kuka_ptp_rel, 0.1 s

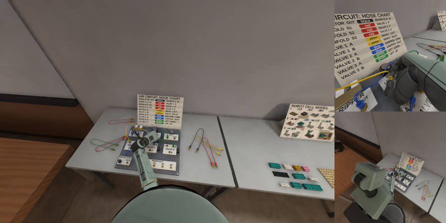R joints -28 10 85 -41 -61 110, 679 188 54, 55 33 -77, 52 -86 0, 0, tips 23 41 128, 25 69 131, 8 52 87, -14 48 77. Torso joints 755. Base. Head 3 44. Camera 112 4 889, 72 4 -70, 5 -100 0

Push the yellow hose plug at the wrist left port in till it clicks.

GRIP(0.0)
SET_middle({middle_x 0.0, middle_y 0.2, middle_z -1.7})
SET_ring({ring_x 0.0, ring_y 0.0, ring_z -1.2})
